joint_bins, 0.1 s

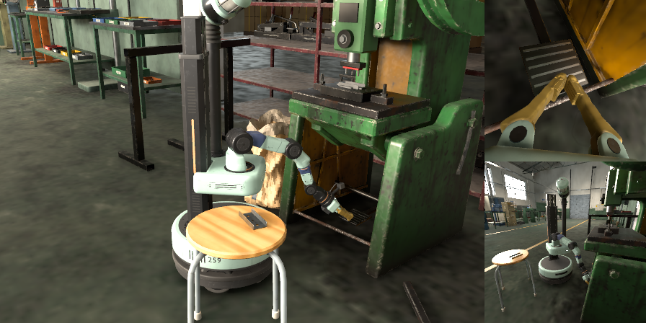R joints -30 97 63 24 -32 -10, 497 194 166, 75 18 -63, 24 -97 0, 0. Torso joints 182. Camera 306 -1566 1046, -14 93 -35, 99 15 0

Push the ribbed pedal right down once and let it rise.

128 132 123 129 129 127 0 128
